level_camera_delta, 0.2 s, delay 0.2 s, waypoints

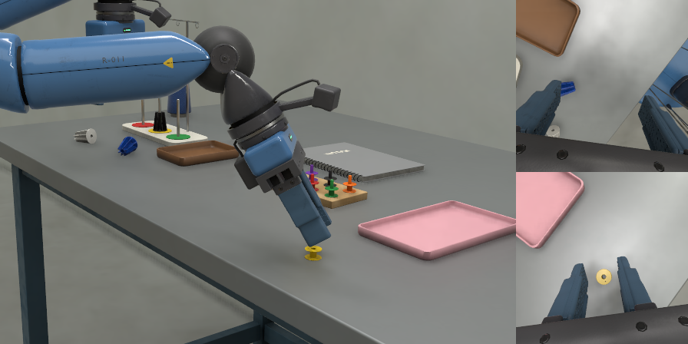R 75 283 820, 51 86 -6, -11 0 -99, 37. L -234 198 1241, 1 100 0, -56 1 -83, 94. Camera 323, 1 26 97, 100 -2 0

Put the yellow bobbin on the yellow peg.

R500509500500499500500 L500499500
